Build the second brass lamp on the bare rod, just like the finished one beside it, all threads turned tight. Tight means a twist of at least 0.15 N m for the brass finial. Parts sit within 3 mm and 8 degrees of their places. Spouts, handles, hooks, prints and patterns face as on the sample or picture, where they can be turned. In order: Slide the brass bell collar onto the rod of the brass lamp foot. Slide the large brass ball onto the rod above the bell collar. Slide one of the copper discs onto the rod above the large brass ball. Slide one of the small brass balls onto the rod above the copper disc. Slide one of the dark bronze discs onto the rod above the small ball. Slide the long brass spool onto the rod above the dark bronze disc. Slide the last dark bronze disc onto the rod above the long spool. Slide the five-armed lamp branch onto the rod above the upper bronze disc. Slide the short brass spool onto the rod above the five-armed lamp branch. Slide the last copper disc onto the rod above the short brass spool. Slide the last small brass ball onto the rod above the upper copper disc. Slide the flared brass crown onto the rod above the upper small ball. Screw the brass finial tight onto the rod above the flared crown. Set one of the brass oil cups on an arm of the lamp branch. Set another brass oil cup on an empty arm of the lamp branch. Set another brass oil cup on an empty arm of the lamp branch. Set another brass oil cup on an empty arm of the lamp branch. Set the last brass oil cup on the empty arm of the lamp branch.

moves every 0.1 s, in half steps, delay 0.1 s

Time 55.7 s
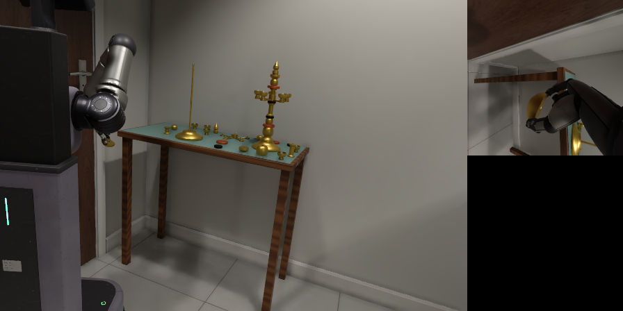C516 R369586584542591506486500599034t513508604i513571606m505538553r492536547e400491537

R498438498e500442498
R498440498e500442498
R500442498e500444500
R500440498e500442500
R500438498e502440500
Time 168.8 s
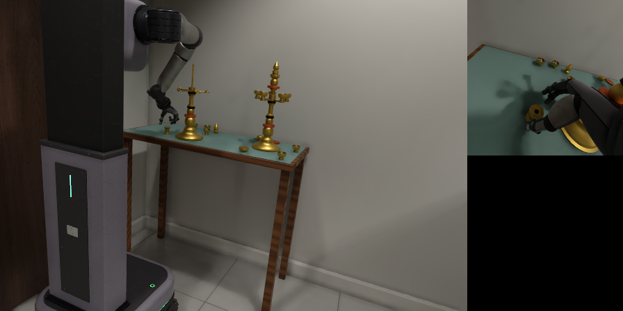C516 R422571638474590535580500560052t512501605i518579606m504553595r492534555e453472585

Ri497504498m501494480
Ri499502499m500499492
Rm500500497
R499500498t500503501i500496501
R499506498t500511501i500488501m500500499
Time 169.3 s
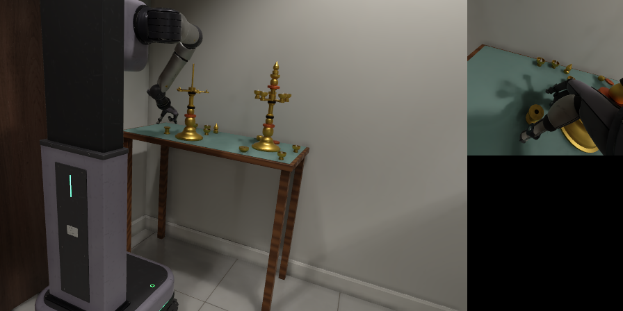C516 R422571638474590535580500560059t512490603i513586605m505537563r492534555e453472585

R497510499i500488500
R498514501t500513500
R498516501t500510500i500493499
R500518500t500512500i500496500
R499518498t500505500i500495500
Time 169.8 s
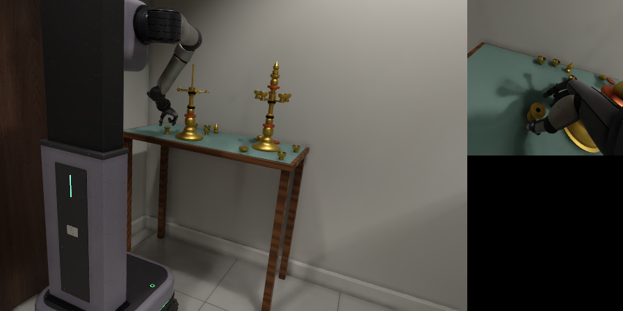C516 R422573638474590535580500560035t512506605i513571605m505537562r492534555e452474586

R499518498t500503500i500495500
R499516498t500503500
R498516501t500501500i500498500
R498518501t500507499i500494499m500500499r500500499
R497518499t500504500i499495500m500499500r500499500
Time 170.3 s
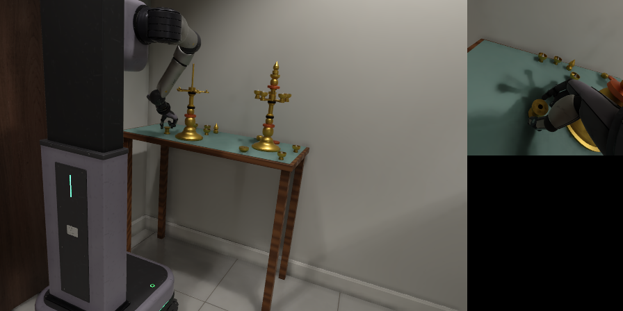C516 R422577638474590535580500560026t512512605i513565605m505537562r492534555e451477586

R499518498t500504500i500496500m500499500
R499514498t500504500i500496500m500500501r500500501
Rt500504500i500495500
R500502500t500504500
Rt500504500i500496500
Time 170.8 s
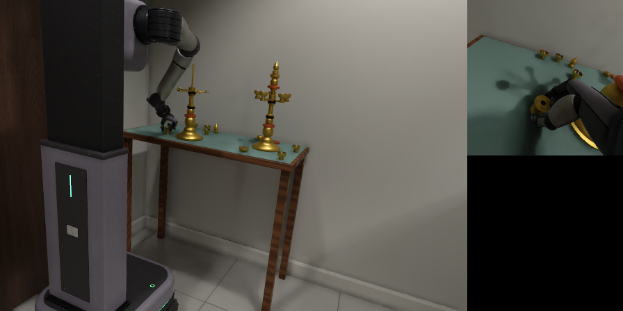C516 R422580638474590535580500560016t513519604i513558605m505536562r492534556e451480585

Rt500504500i500495500
Rt500504500
Rt500504500
Rt500504500i500501500
Rt501505498i501494498m500500499r500500499
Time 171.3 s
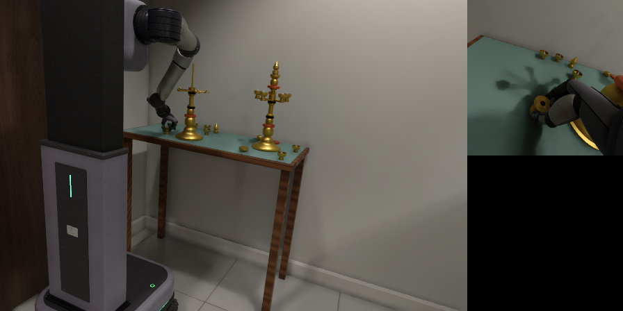C516 R422580638474590535580500560010t513523605i513554606m505536563r492534556e451480585

Rt501511497i502487496m500500497r500500497
R499494498t501516495i503482494
R494472495502498499500m500500497
R486442490m500500497r500500498
R473408482500496500500t502516495r500500498
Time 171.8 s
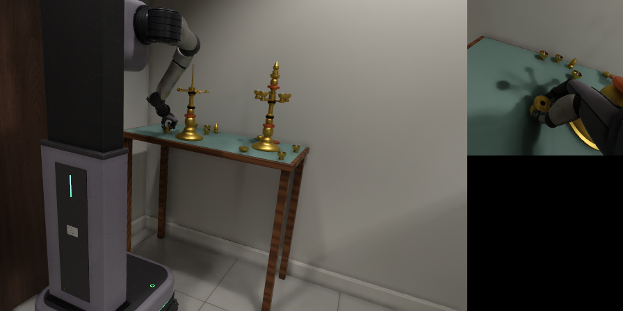C516 R422578638474590535580500560007t512525604i514552605m505537559r492534553e451479585

R463384475500496500500m500500497r500500498
R455368470500492500500
R453362467500490500500m500500497r500500498
R453360467500486500500
R452362465500480500500
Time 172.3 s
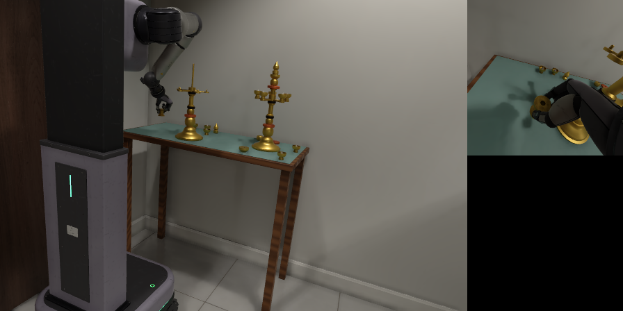C516 R414555633472590534577500563007t512525604i514552605m505537555r492534550e452461585

R451362464500476500500t503516495m500501498r500501498e516396460
R449362465500472500500
R447362466500472500500
R447362466500474500500
R447364466500476500500r500501499
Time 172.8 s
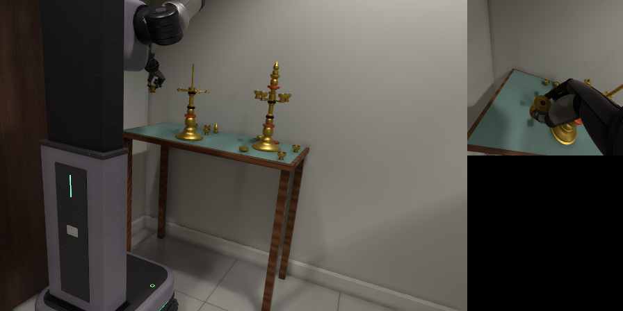C516 R405527626467590529566500575008t513525604i514552605m505538553r492535548e454439577

R447364466500478500500
R447364466500478500500
R447364466500478500500
R450372467500478500500
R454384469500482500500
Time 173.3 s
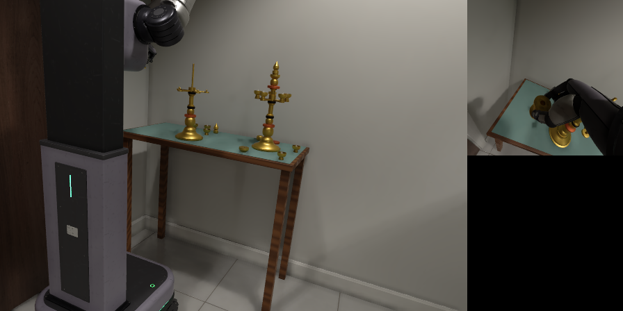C516 R394500620463590524553500584008t513525604i514552605m505538553r492536547e456424564

R463404475500486500500
R472428481
R482454488
hold
hold
